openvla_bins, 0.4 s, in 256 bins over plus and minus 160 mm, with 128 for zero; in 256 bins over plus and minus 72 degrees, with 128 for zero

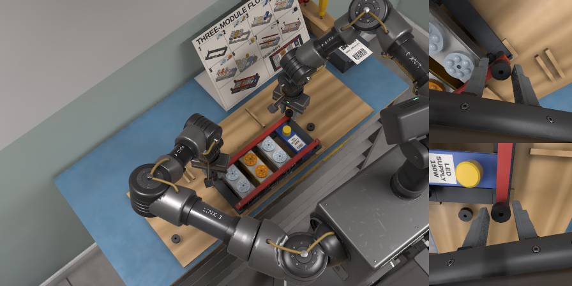R 251 -102 1602, 8 43 90, -82 -48 31, 35. L -4 95 1533, 8 43 90, -97 -18 17, 35. Base. Camera 1499, -9 -43 -90

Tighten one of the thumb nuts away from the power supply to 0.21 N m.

128 128 128 122 98 66 0 128 128 128 122 98 65 0 128 128 128
